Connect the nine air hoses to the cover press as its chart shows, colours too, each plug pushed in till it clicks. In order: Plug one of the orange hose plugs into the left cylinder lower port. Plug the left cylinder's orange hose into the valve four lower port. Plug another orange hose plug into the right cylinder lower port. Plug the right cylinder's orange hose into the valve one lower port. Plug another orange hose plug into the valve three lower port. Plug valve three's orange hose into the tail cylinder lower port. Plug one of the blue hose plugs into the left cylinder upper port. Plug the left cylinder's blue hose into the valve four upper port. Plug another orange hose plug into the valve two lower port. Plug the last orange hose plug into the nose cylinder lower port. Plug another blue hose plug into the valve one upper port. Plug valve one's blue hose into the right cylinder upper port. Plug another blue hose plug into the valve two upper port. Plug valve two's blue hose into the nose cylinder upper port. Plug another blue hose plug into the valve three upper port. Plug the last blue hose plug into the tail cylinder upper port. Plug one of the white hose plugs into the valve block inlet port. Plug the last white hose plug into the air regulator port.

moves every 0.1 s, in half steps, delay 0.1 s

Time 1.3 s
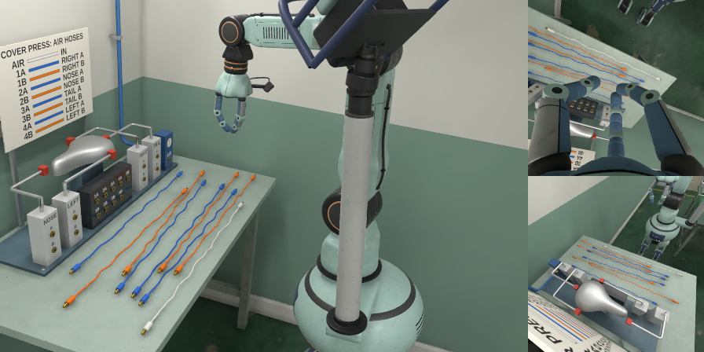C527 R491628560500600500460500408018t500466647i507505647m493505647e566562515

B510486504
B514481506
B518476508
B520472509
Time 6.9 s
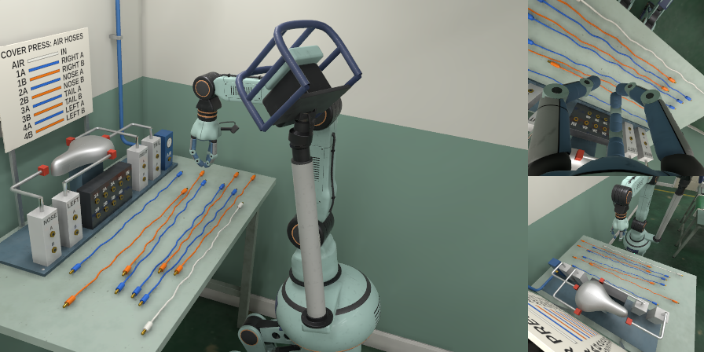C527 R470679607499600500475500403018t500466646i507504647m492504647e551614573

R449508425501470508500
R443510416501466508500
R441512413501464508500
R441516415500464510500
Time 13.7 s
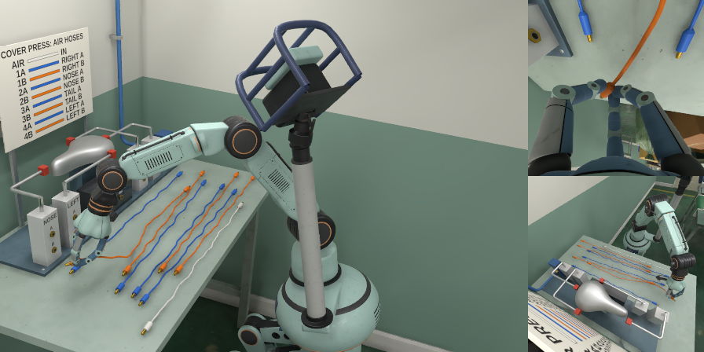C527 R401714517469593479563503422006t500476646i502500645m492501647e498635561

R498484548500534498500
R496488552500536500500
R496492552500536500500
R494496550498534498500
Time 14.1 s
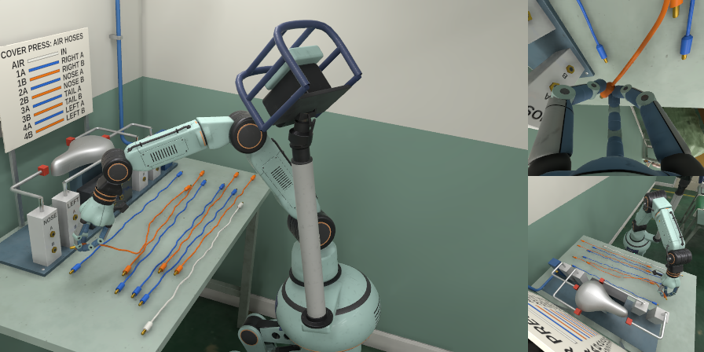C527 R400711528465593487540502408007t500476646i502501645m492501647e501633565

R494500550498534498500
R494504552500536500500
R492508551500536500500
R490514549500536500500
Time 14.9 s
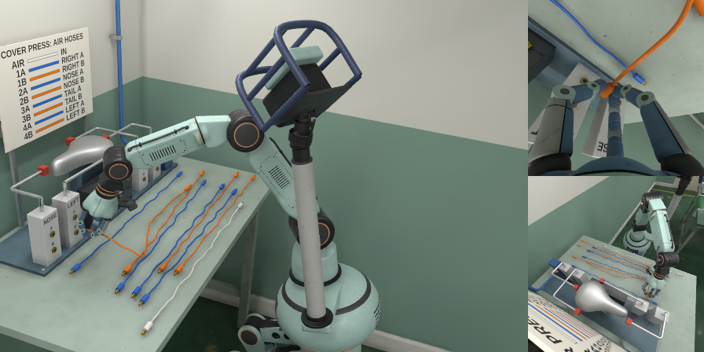C527 R396716550464593505487500401007t500476646i502501645m492501647e500633568

R488534526500530500500
R488534522500520500500
R489534516
R492526509500502500500
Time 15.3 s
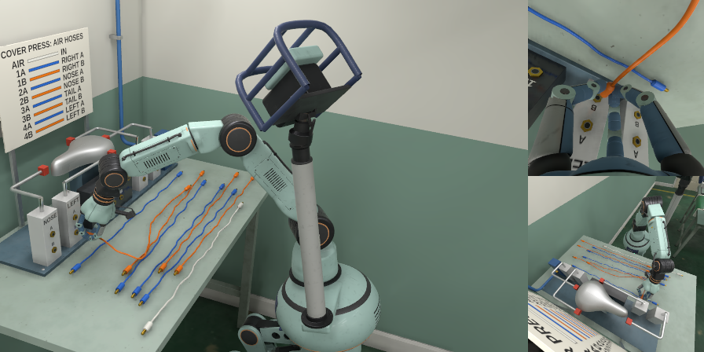C527 R393723556466593511469500405007t500476646i502501645m492501647e495637568

R495516503
R498506502
hold
hold
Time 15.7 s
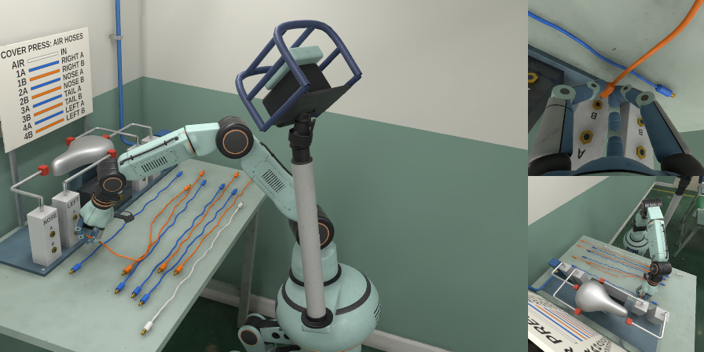C527 R392727557466593511469500405007t500476646i502501645m492501647e493639568

hold
hold
R498490502500496500500
R495484503500492502500
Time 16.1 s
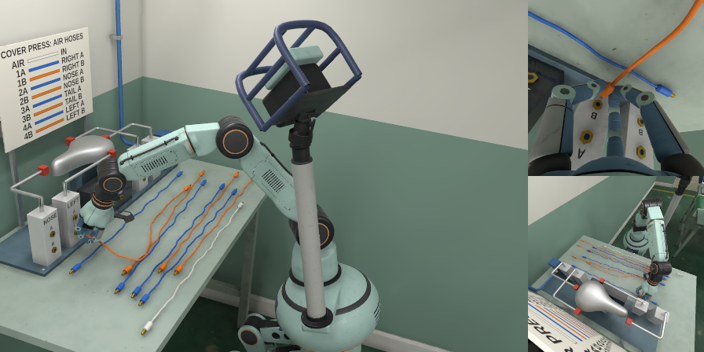C527 R392726557466593511469500405007t500476646i502501645m492501647e494638568

R491488505
R489496504
R488502502
R489500502
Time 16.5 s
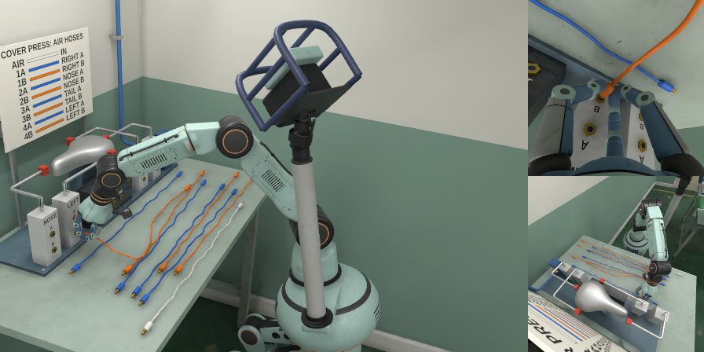C527 R390724558465593510472499404007t500476646i502501645m492501647e493639569

R491500505
R489500504
R487502504
R485502504t500520490i475486479m530486476
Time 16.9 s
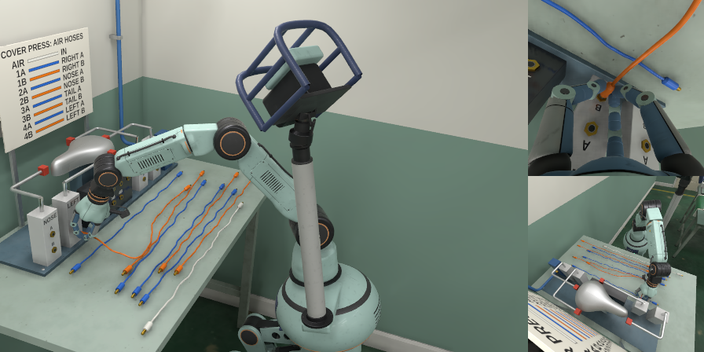C527 R388724559465593510472499404007t500476646i502500645m492501647e492640569

R483502505t500523488i472485475m533484472
R485502506t500525487i470484472m535483469
R487502504i470484471
hold
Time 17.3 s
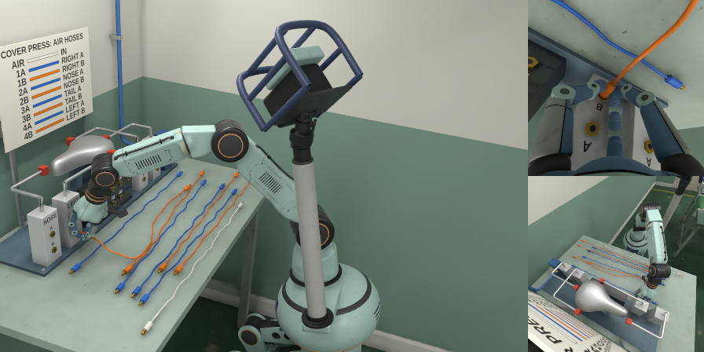C527 R387724559465593510472499404006t500476645i503500645m493501647e490642569

R491502503
R494502501
hold
hold
R493502503t500488500i504503501m500503500
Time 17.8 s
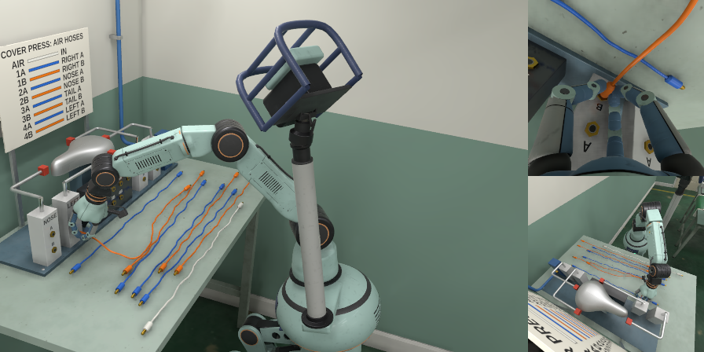C527 R387725559465593510471499404006t500476645i502500645m493501647e490642569

Rt500485500i504504502
Rt500486499i504504501
Rt500491500m501502499
Rt500502500i500501500m500501498
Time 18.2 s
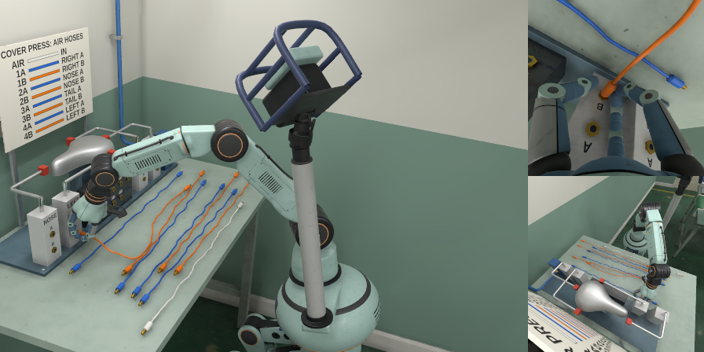C527 R386725559464593510472499404019t500463645i507503647m493504647e490642569

Rt500506501m499501498
hold
Rm496502500
Rt500502500m494502502
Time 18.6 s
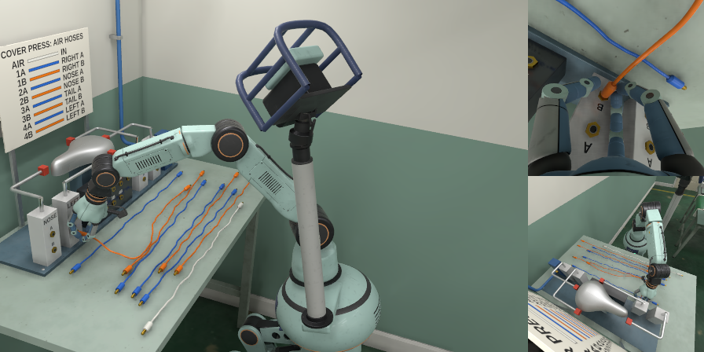C527 R386725559464593510472499404016t500467646i509504647m495504645e490641569

Rm493502504
Rm492501504
R498500500500500498500m494499504
Rt500503501i496498500m504496500
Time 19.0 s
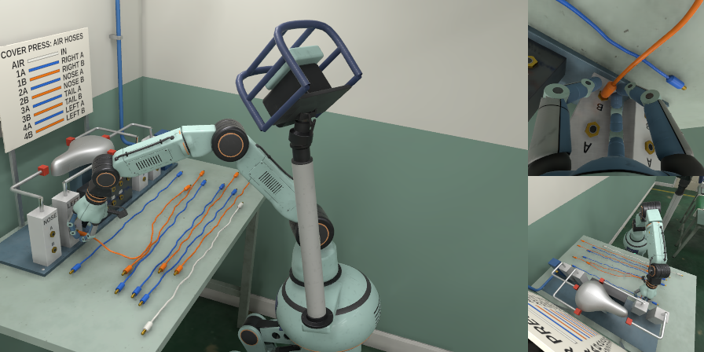C527 R386725559464593510472499404018t500469646i508504647m492506647e491641569

R502500498502498502500
R511500496501494506500t500503501m506497498
R521498493503488509500t500505500i497499499
R525498496504484513500t500505500
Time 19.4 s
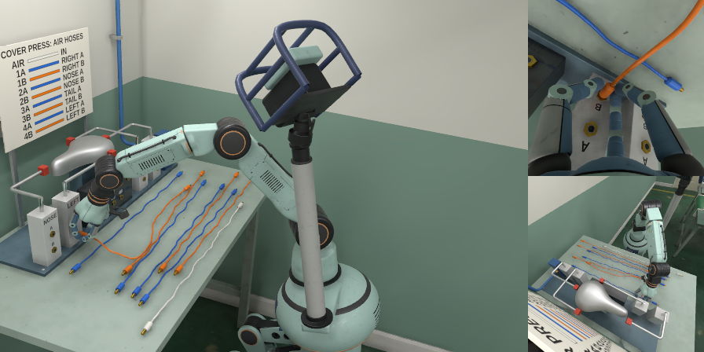C527 R387725559461591509476500403013t500472647i506503648m493503648e492640569

R523500498502484514500t500505500
R516502499502486512500t500505500
R508502501501492508500t500510496i484491490m518491489
Rt500522489i471484476m530484475
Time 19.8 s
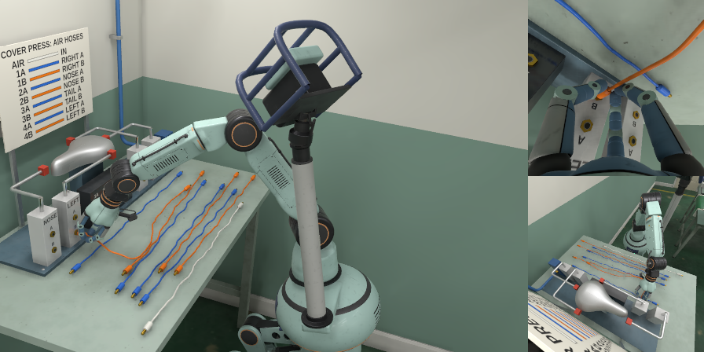C527 R391725558451587506487500401008t500478647i506502648m493503648e499634570

R500500502500500500500t500504501i495499500m506498499
Rt500503499i491499495m509498495
R496498501i490498495m510497495
R491498503t500505498i488496494m512495494
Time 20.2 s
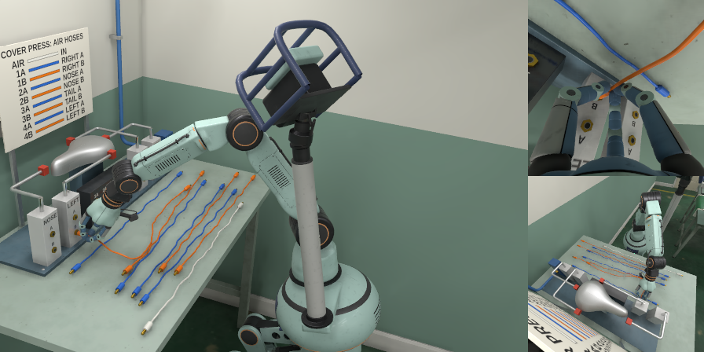C527 R392725558451587506487500401004t500482646i506501648m494501648e500633571

R487498506
R480500509
R474502510
R468504511
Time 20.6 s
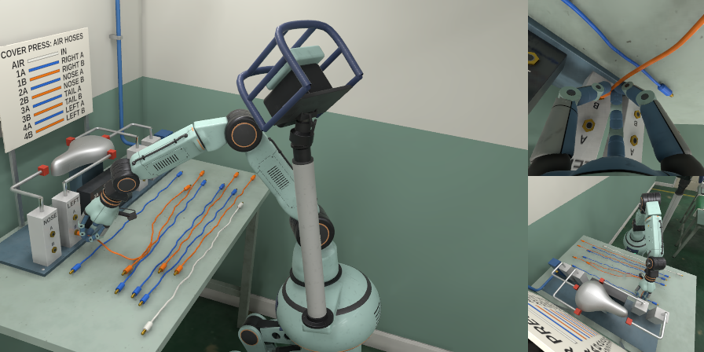C527 R390724559451587506487500401003t500483646i508501649m498502648e499634571

R472504508
R472504508
Ri484495492
hold
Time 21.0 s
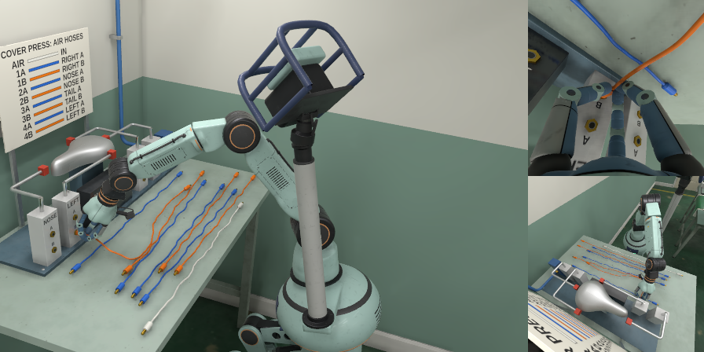C527 R389724560452587506486500401004t500484645i510502650m500504647e497635571

hold
R477506504
R492504499
R505502495
R507502495
hold
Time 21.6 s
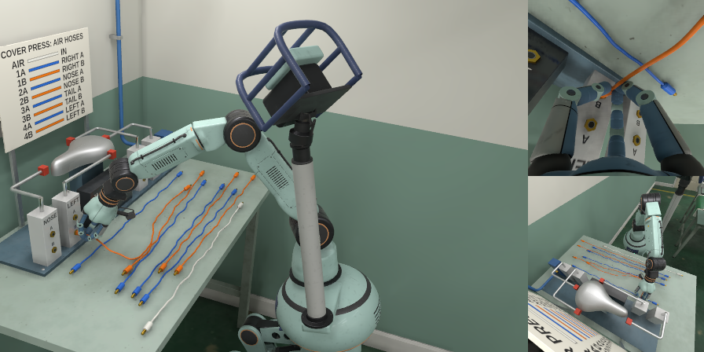C527 R390724559451587506486500401003t500483646i508501650m498503648e498634571

hold
Rm510494494
Rt500490500i501505498m495502499
Rt500486499
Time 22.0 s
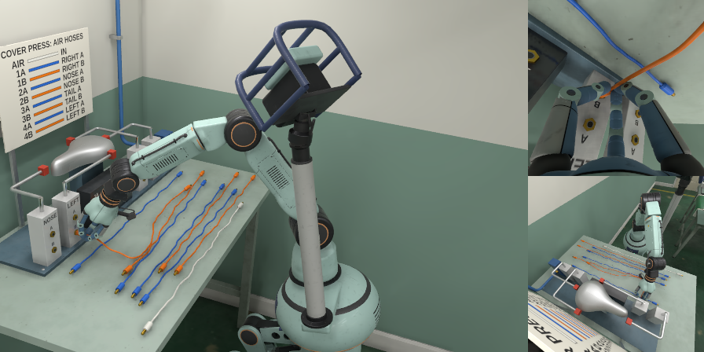C527 R390724559450587506487500401003t500482646i508500649m497502648e499634571

Rt500489497i500504498m496502499
Rt500486499i499501498
Rt500494501
Rt500497503
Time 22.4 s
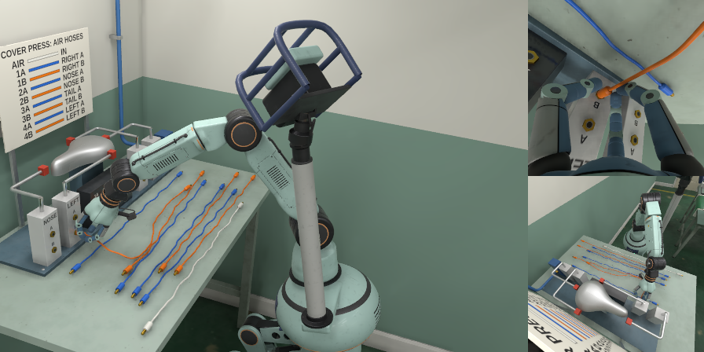C527 R390724559451587506487500401018t500467644i508504647m493504647e499634571

Ri499500500
hold
Rm501500500
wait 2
R505492497
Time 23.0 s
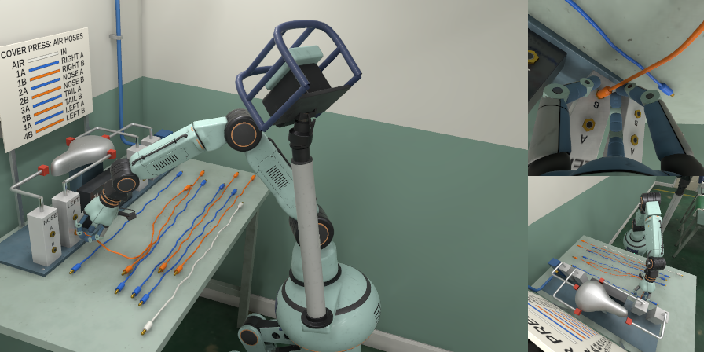C527 R390724559451587506487500401018t500466647i507504647m492504647e499634571

R511482496
R524474504500502500500
R534470518500508500500
R541474537500518498500
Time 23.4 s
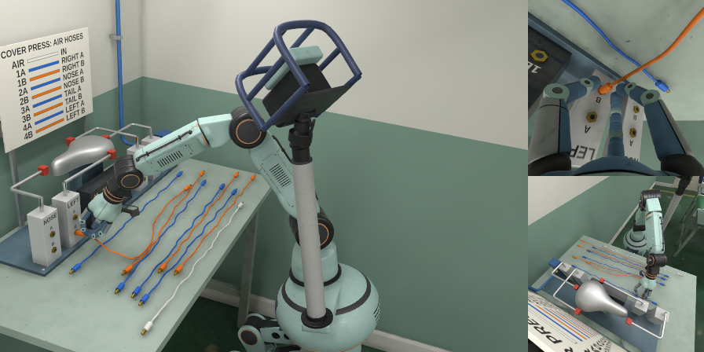C527 R394720559451587507486500401018t500466647i507504647m493504647e502631571

R542480553501530496500
R541486561501536496500
R538490565501536496500
R536494567501536496500
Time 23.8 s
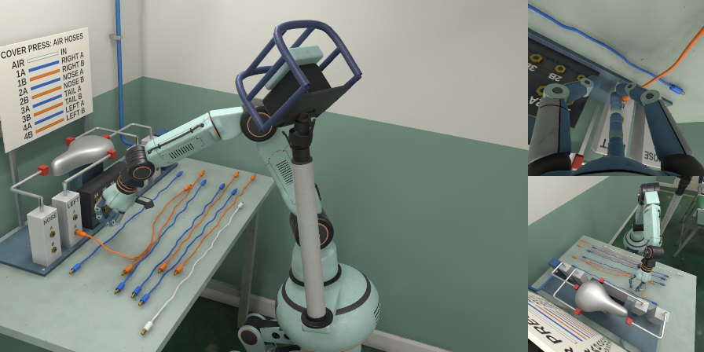C527 R403716572455588517464500407018t500466647i507504647m493504647e509627574

R534496566501536496500
R533496568501536496500
R533498570500536498500
R531500568500536498500
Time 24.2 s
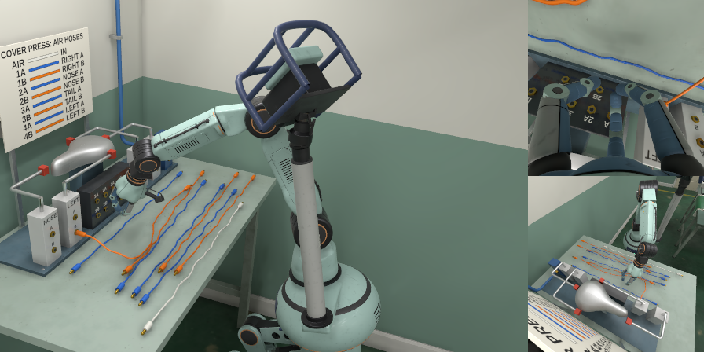C527 R410715587463589528440501420018t500466647i507504647m493504647e513625576

R531500568501536496500
R531500570499536496500
R531502570499536496500
R529502570498536498500
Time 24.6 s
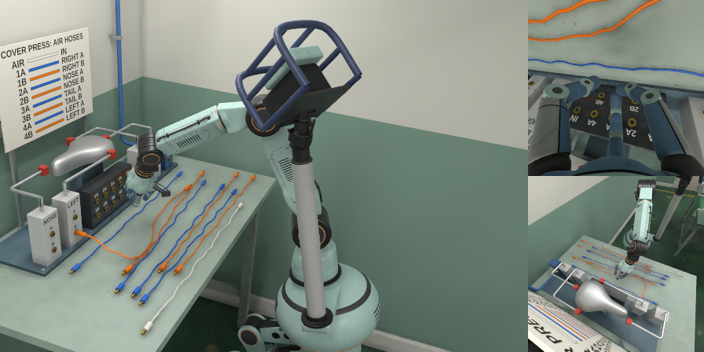C527 R418715603474590536421502439018t500466647i507504647m493504647e514624579

R529504570498536498500
R529504570498536498500
R529504570500536498500
R531506572499536496500
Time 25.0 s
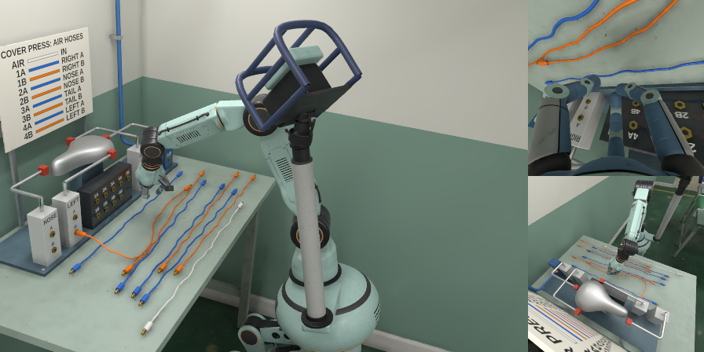C527 R424716619486591540407502463018t500466647i507504647m493504647e513625582

R529506572498536498500
R527508569498536498500
R529508570498536498500
R529510572498536498500
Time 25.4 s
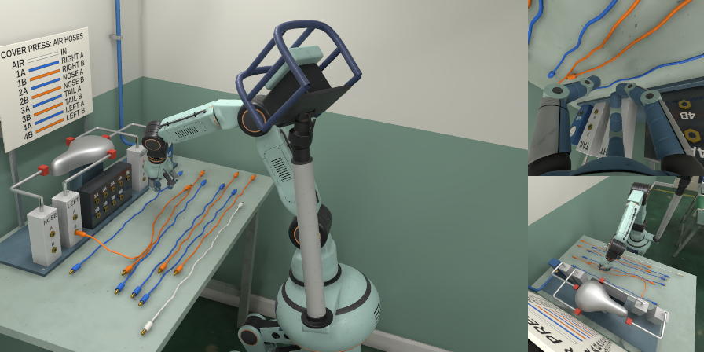C527 R431718634499592540401504490018t500466647i507504647m493504647e510628586

R529510572498534500500
R529512572498534500500
R529514568498534500500
R527514559498528498500
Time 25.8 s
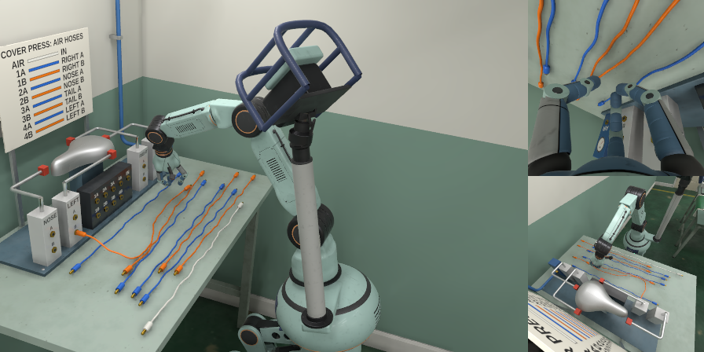C527 R438720650510592537401505516018t500466647i507504647m493504647e506631592

R521512546500520500500
R515510535500512500500
R511506522
R505504509
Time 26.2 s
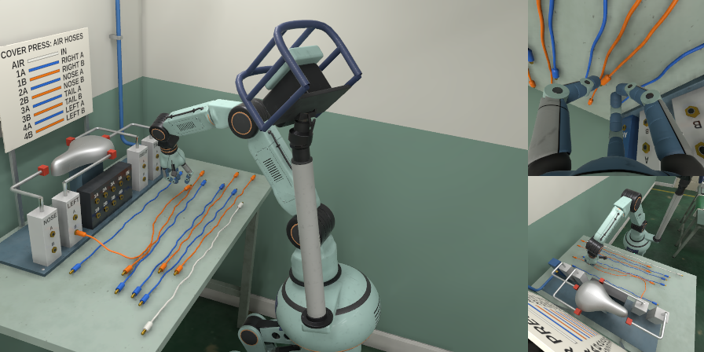C527 R442723659516593534405505529018t500466647i507504647m493504647e504635598

R502502502
hold
hold
hold
R501504516500504500500
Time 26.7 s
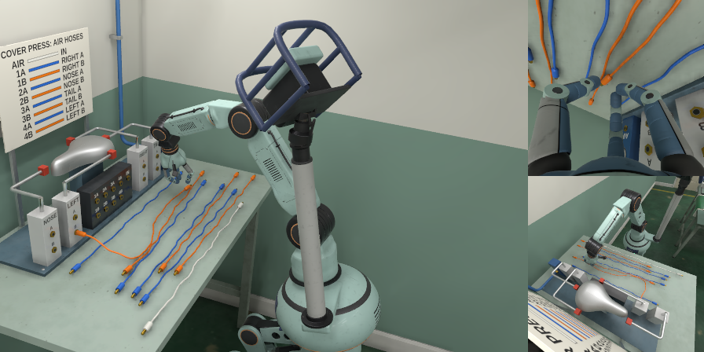C527 R442723660516593534404505529018t500466647i507504647m493504647e504635598

R503510533500510500500
R504526547500516500500
R506540550500518500500
R503542531500512500500
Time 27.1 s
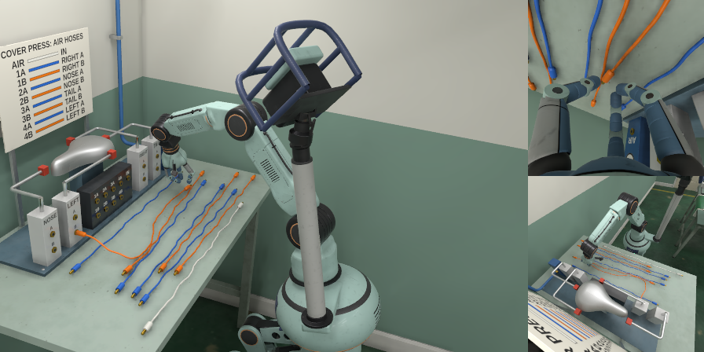C527 R443727668519593532407505538018t500466647i507504647m493504647e501638602

R500536512
R493520507502500500500
R487510508
R487508506
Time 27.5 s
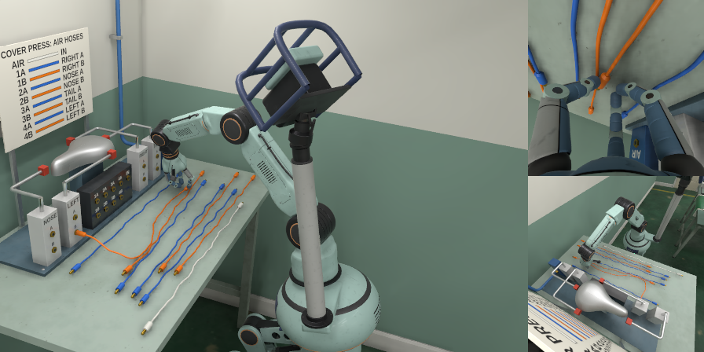C527 R442733671520593532409505541018t500466647i507504647m493504647e498643606

R493512503
R498518502t500502500
R498520502t500504499
R498520502t500508499
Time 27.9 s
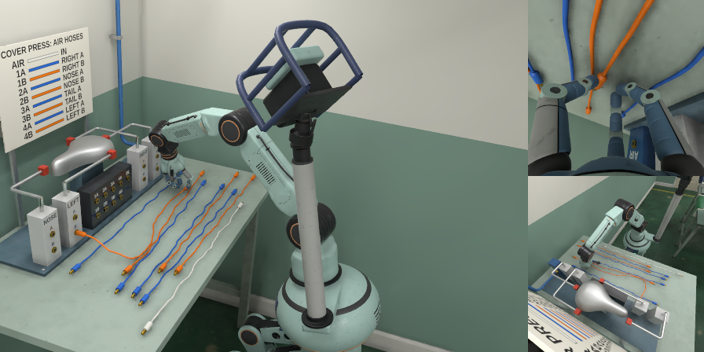C527 R441734672520592532409506541020t500464647i507504647m493504647e496645607

Rt500510499
Rt500512499
Rt500514499
Rt500514499
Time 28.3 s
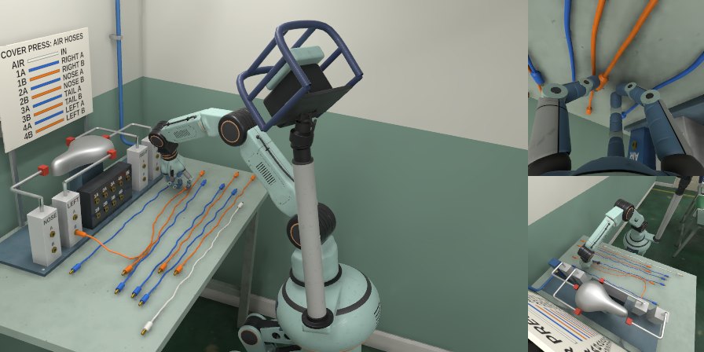C527 R442734672521592532409507541018t500466646i507504647m493504647e496645607

Rt500514499
Rt500509500
Rt500505500
R493516503t500501500
R495504503t500497500
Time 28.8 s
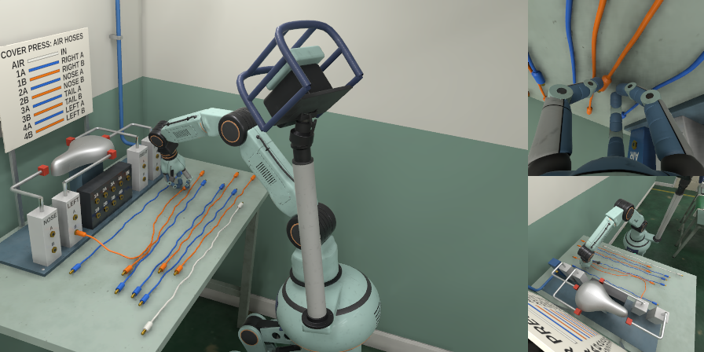C527 R442734671521592532409507541015t500471647i507504647m493504647e496645607

R498488502501500506500t500494499
R503466496t500493499
R510450491501500504500
R510462489t500499500
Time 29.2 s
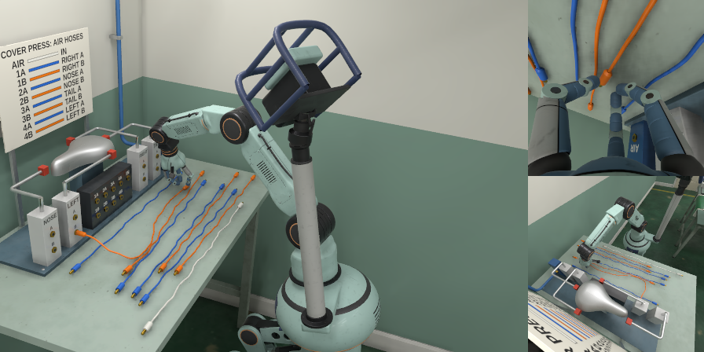C527 R442729671519593532409505541020t500464646i507504647m493504647e498643606

R508484489500500502500t500502501
R505494493t500503501
hold
R500500500
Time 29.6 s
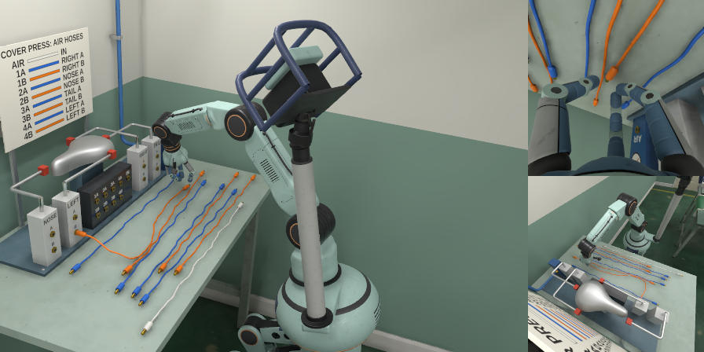C527 R443725669518593533409503541019t500465647i507504647m493504647e501639603

Rt500501500
hold
hold
R495514505498500498500
R492528509
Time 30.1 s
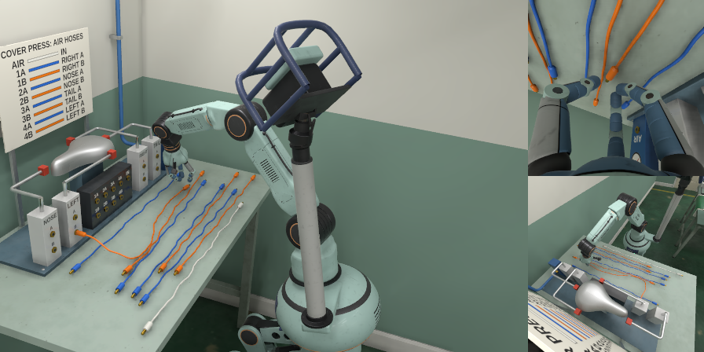C527 R443725669518593532409503541018t500466647i507504647m493504647e501639603

R492538509500498498500
R495536507
R493524505
R491510507
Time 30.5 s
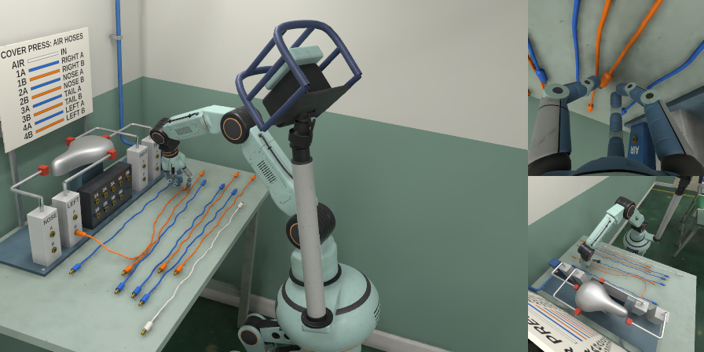C527 R442732671519593532408505540018t500466647i507504647m493504647e498643606

R495508505
R498512502
R498516502t500501499
R498518502500500500500t500503499
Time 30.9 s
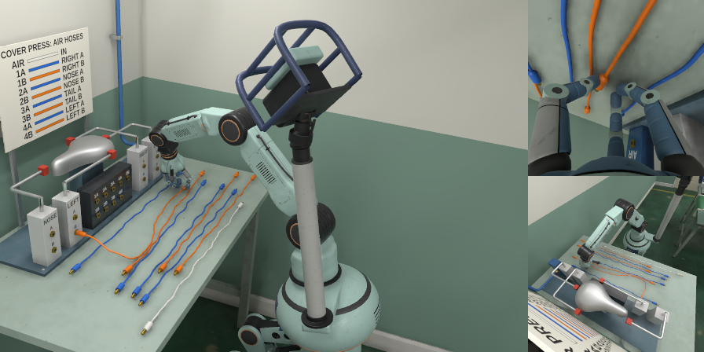C527 R441734672519593532408505540019t500465647i507504647m493504647e496645607

R500514502t500504499
Rt500501500i503502503
Rt500499501i507504505
Ri509506506
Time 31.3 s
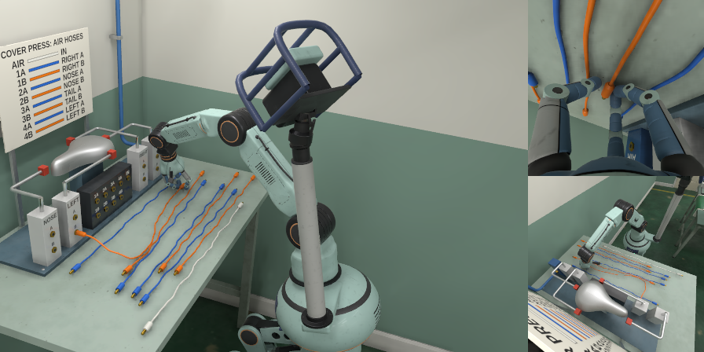C527 R440736672519593532408505540015t500468646i504502644m491504647e496646607

Ri511507506
Ri513509507
Ri516510507
Ri517511508
Rt500506500i499499501m505497499
hold
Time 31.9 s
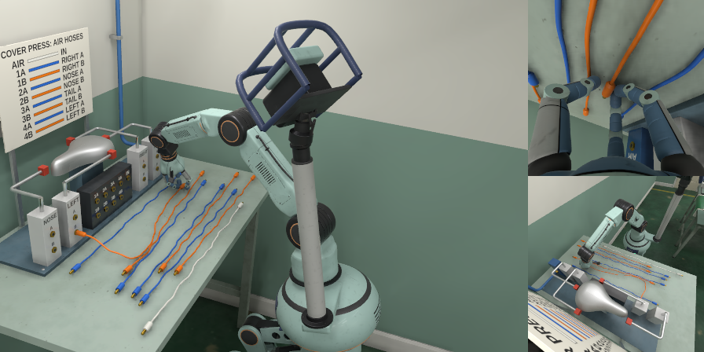C527 R441736672519593532408505540017t500466647i505503645m491505648e496645607

Rt500506500
Rt500506499
Rt500506500m505499498
Rt500501500i501501501
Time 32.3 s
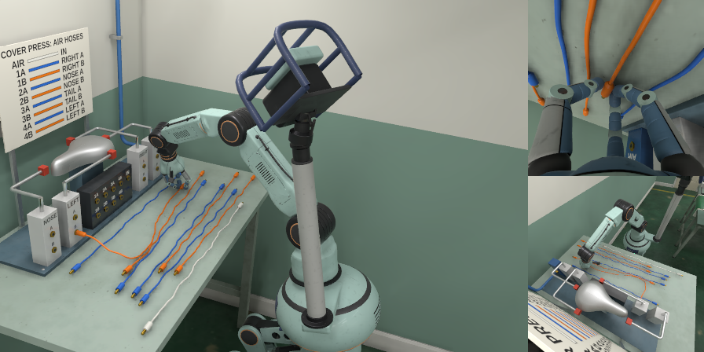C527 R441736672519593532408505540011t500472647i503501646m491503649e496645607

Rt500510496i489494493m518492489
Rt500520490i477487481m529485477
R500508502t500528485i470483471m536481466
Ri471484472m536482468
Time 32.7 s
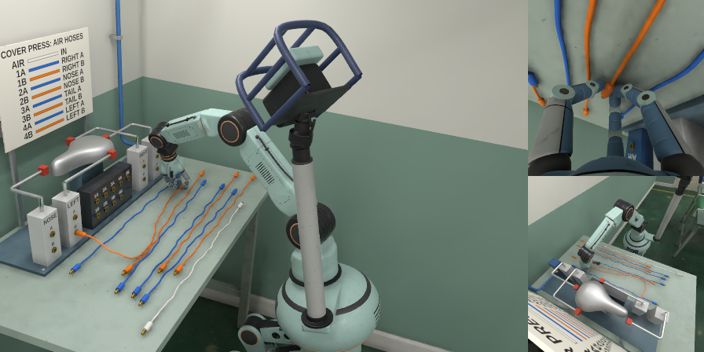C527 R441736672519593532408505540008t500475646i503500645m492502648e496646607

Rt500525487
hold
hold
R502492498
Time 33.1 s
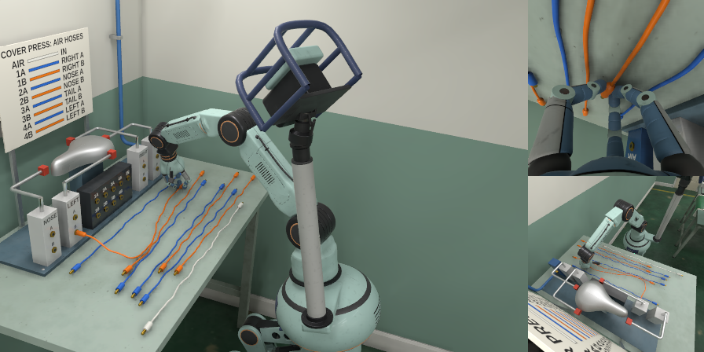C527 R440736672519593533408505540006t500476645i502500644m493501647e496646607

R500478498
R499466496500490500500t500522489i474486476m533484472
R497464491500480500500t500517493i479489484m527487480
R495456483500472502500
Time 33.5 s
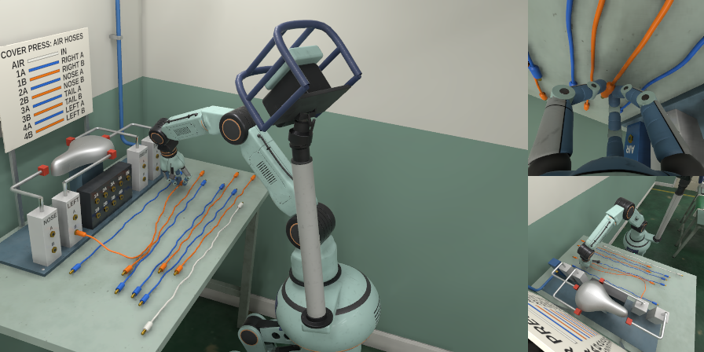C527 R440731671518593533406505535006t500476645i502500644m493501647e497644606

R492452474500466502500
R487454467500464500500i479489483m528487479
R484460463498462500500
R482466459498462502500
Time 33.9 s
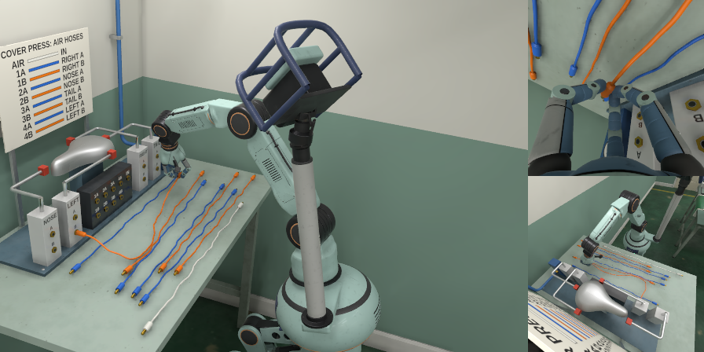C527 R438721665508593537401504510007t500476646i502501645m493501648e503636600

R483468455500464502500
R481472452500464502500
R480476450498464502500
R478482450498464500500
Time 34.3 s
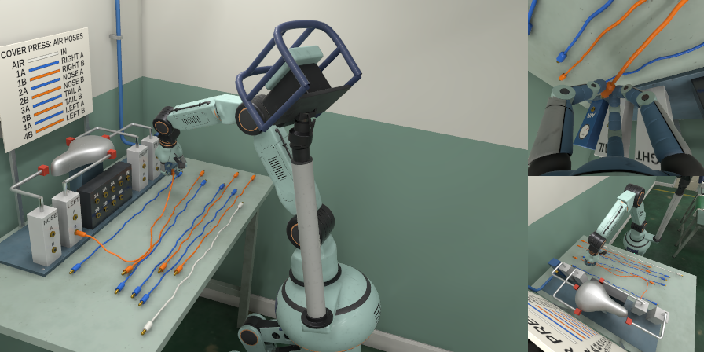C527 R434714655496593537402503482007t500476646i502501645m493501648e509630594

R478486450500464500500
R476490447498464502500
R476492447498464502500
R476494449498462502500
